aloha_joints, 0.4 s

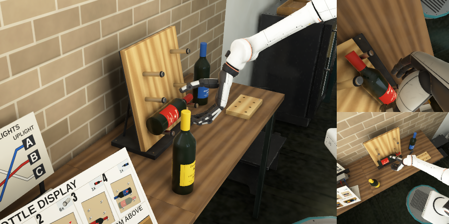R joints 22 17 109 27 33 132, 713 -189 169, 93 -6 -36, -34 22 -92, 97, tips 21 8 176, 30 125 178, 5 125 178, -18 126 173, -39 128 154. Torso joints 489. Base. Camera 930 1244 897, -8 -88 -47, -100 8 2
[0.378, 0.303, 1.908, 0.477, 0.577, 2.309, 0.71, 0.021, 0.008, 0.176, 0.030, 0.125, 0.178, 0.005, 0.125, 0.178, -0.018, 0.126, 0.173, -0.039, 0.128, 0.154, 0.489, 0.000, 0.000, 0.000]

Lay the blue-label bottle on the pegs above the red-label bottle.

[0.427, 0.162, 2.090, 0.525, 0.478, 2.180, 0.77, 0.021, 0.004, 0.176, 0.030, 0.129, 0.178, 0.005, 0.129, 0.178, -0.018, 0.130, 0.173, -0.039, 0.132, 0.153, 0.489, 0.000, 0.000, 0.000]
